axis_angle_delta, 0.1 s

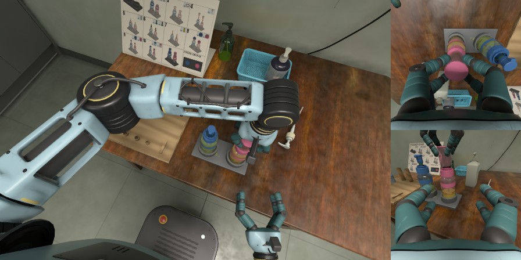R 325 -193 131, 94 33 -7, 33 -94 0, 82, tips 19 -49 131, 19 49 131, -19 49 131, -19 -49 131. L 449 -114 203, 8 0 -100, 1 100 0, 19, tips 19 18 129, 19 -17 130, -19 -16 129, -19 18 130. Base. Camera 211 -41 711, 39 14 -91, 36 -93 1

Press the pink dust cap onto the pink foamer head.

right position: 0.0 0.0 0.0; gripper: 8.2; thumb: 0.0 -0.1 0.0; index: 0.0 0.1 0.1; middle: 0.0 0.1 0.0; ring: 0.0 0.0 0.0
left position: 0.0 0.0 0.0; rotation: 0.27 -0.96 -0.01 0.2; gripper: 0.4; thumb: -0.1 -1.5 -0.6; index: 0.2 2.7 -1.5; middle: 0.2 2.4 -1.2; ring: 0.2 -2.7 -1.4
base: 0.0 0.0 0.0
